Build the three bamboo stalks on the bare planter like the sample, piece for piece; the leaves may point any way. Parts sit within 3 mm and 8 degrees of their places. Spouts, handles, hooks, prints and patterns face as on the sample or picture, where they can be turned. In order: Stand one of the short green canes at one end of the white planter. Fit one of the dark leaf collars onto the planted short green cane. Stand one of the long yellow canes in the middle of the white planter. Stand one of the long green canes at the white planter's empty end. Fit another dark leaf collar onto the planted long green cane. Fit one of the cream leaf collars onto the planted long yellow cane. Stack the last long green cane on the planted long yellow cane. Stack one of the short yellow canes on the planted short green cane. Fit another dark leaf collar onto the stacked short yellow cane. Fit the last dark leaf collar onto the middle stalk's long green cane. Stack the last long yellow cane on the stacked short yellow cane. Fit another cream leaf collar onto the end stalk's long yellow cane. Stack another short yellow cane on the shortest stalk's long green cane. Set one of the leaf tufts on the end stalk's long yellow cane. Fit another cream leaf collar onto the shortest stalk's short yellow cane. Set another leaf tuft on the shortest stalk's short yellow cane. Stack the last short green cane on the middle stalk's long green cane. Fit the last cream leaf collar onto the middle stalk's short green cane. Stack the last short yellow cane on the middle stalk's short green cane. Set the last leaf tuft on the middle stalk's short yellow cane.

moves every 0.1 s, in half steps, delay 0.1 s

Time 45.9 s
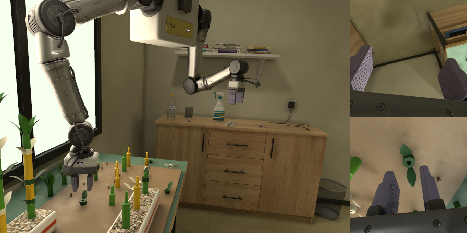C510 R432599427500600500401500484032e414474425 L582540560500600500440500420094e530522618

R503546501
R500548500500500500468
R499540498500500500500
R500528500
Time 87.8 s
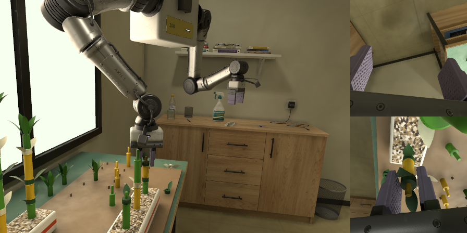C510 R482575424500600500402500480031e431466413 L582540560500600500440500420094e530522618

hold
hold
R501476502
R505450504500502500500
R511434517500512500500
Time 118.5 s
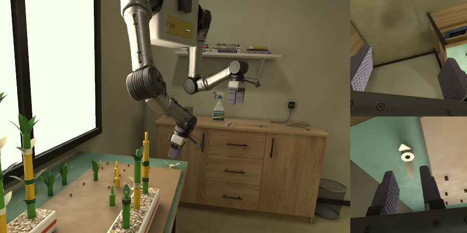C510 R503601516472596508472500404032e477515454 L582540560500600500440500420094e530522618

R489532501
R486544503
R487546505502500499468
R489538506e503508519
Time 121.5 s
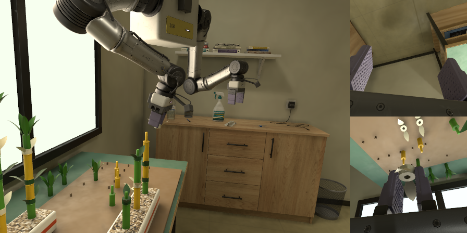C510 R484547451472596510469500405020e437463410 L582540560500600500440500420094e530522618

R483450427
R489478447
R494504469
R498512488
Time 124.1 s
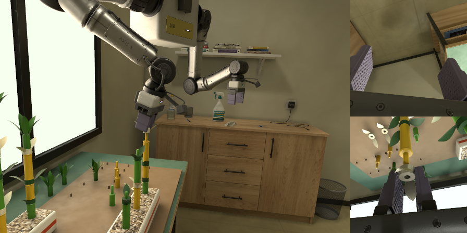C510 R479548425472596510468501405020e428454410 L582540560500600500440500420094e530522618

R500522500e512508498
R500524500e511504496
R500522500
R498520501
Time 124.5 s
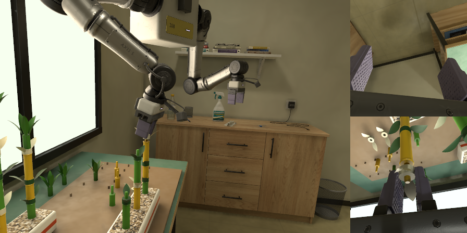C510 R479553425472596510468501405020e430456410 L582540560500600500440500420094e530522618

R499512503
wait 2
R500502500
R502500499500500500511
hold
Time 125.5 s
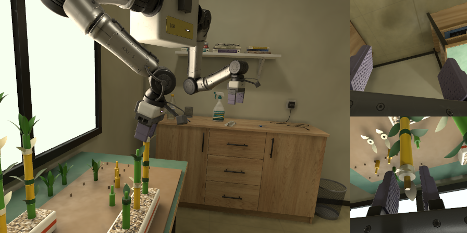C510 R479554425472596510468501405031e431457410 L582540560500600500440500420094e530522618

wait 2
R505480497
R511456496
R516430496
R511422503499496498500
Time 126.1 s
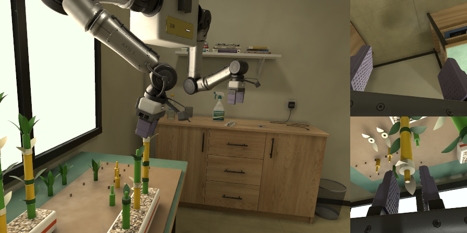C510 R481548425472596510468501405031e429453409 L582540560500600500440500420094e530522618

R485460531499486494500
R457512562497476490500
R445542578499472489500
R446548577499472489500
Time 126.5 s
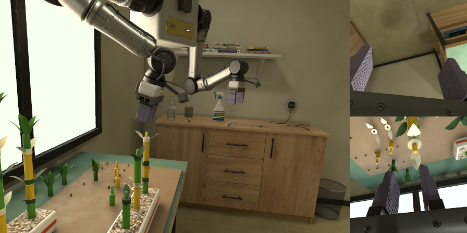C510 R476543433476597505480500402031e423451411 L582540560500600500440500420094e530522618

R447550574498472488500
R446552577500472487500
R448552576500474488500
R449552573500474488500e503534510
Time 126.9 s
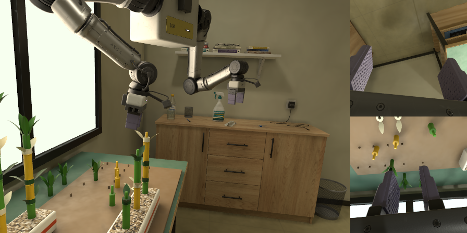C510 R464554450485599500501500400031e420457414 L582540560500600500440500420094e530522618

R449552573500474488500
R451552572500474488500
R453558569501474490500
R458562561502476492500
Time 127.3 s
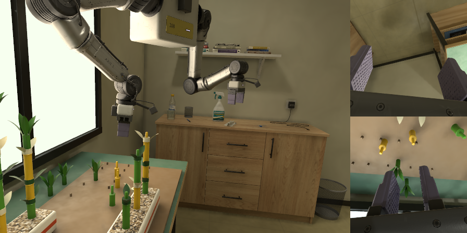C510 R455564463492600498518500402031e421463416 L582540560500600500440500420094e530522618

R464566551502480492500
R469568544502484492500
R477572533502488495500
R483572523501492497500e521552523
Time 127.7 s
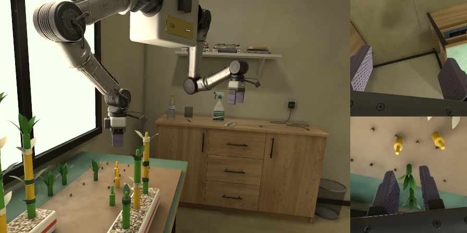C510 R446580476499600499534500406031e423479423 L582540560500600500440500420094e530522618

R491562512
R497546504500498500500
R500524500
R500508500
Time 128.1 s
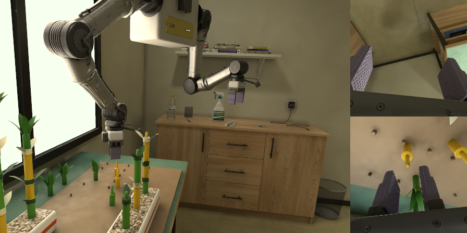C510 R445592478500600500537500407031e426486426 L582540560500600500440500420094e530522618

hold
hold
R504520503
R509542504
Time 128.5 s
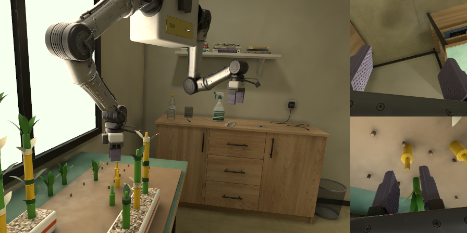C510 R445594478500600500537500407031e427487427 L581540560500600500440500420094e530522618

R510558506502500499500
R506560503502500499469
R502550499
R502534499
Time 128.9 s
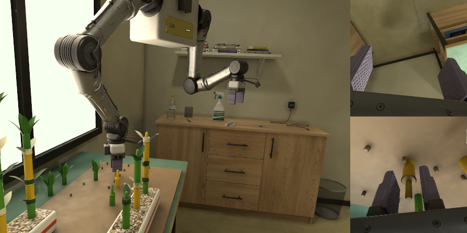C510 R446605479500600500537500407031e430493431 L582540560500600500440500420094e530522618

R502516499
R500504500
hold
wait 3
R500478500e500488487
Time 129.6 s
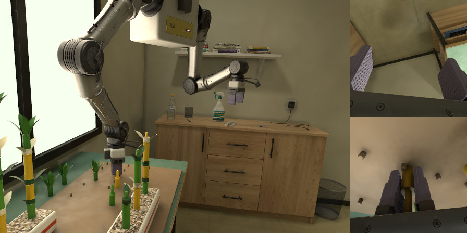C510 R446608479500600500537500407017e431496433 L582540560500600500440500420094e530522618

R500450500e491470475
R500420496e479452466
R497404495500502500500e471440463
R498394492
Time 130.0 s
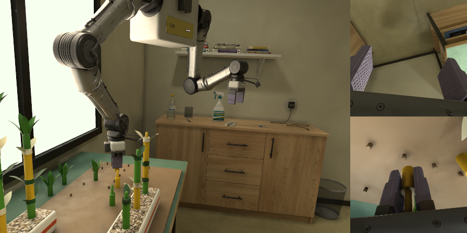C510 R446595479500600500536500407017e427487426 L582540560500600500440500420094e530522618

R498388488500504500500
R498388480500506500500
R496390472500508500500
R496394459500512500500
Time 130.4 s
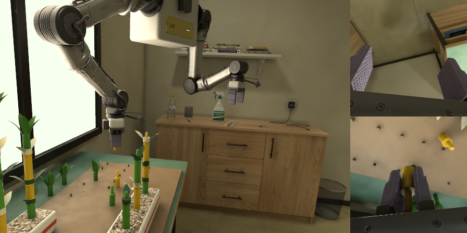C510 R446572476500600500533500406017e418469420 L582540560500600500440500420094e530522618

R494400447500518500500
R491414430500522500500
R490432414499526498500
R487458400499532498500
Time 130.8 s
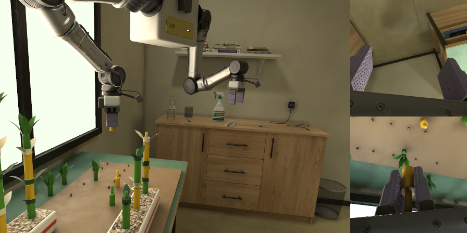C510 R444552463500600500520500402017e407444419 L582540560500600500440500420094e530522618

R488480390500536500500
R495494387500538500500
R503498384499538498500
R513498386499538498500
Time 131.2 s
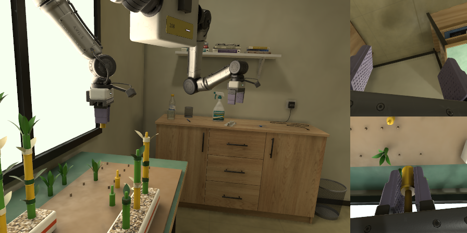C510 R443548440500600500493500400017e402432421 L582540560500600500440500420094e530522618

R524498389500538500500
R537500393500538500500
R548500399500538500500
R558498405500538500500
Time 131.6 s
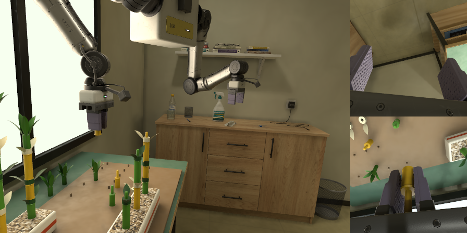C510 R449548416501600500466500406017e404434420 L582540560500600500440500420094e530522618

R564500408498538501500
R569506413498536501500
R570512416500536500500
R567522423500532500500e555550475
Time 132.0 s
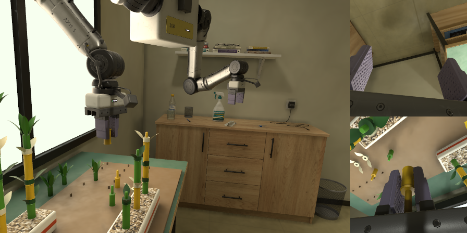C510 R463548397501600500441500419017e412443415 L582540560500600500440500420094e530522618

R560536431498528501500e562552475
R544554447497522499500e560554481
R528568464500516500500e557556487
R514566483500508500500e545544491
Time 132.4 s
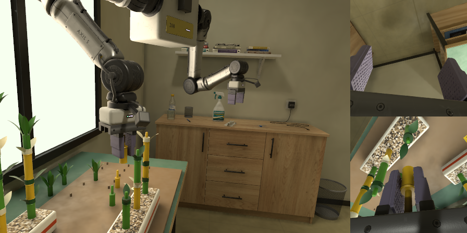C510 R474557383501600500427500432017e425454411 L582540560500600500440500420094e530521618

R506554494e530534497
R499528498
hold
R500500500
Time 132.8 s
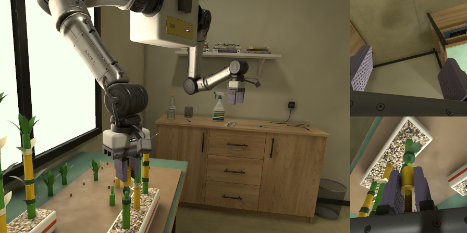C510 R475567382501600500425500434017e429459411 L582540560500600500440500420094e530522618

hold
hold
hold
hold
R499512498
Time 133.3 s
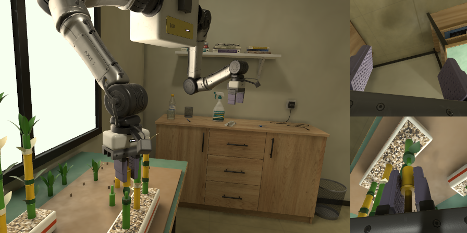C510 R475567382501600500425500434017e429459411 L582540560500600500440500420094e530522618

R499524498499500498500
R500526500
R498522501
R501520502
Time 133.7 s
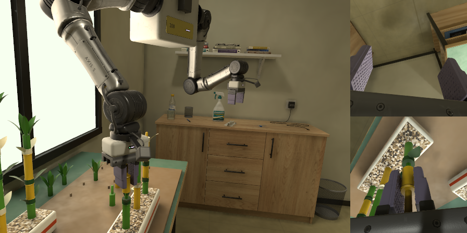C510 R475571382501600499425501434017e431462411 L582540560500600500440500420094e530522618

R499522503
R498524505
R498524505
R498520505
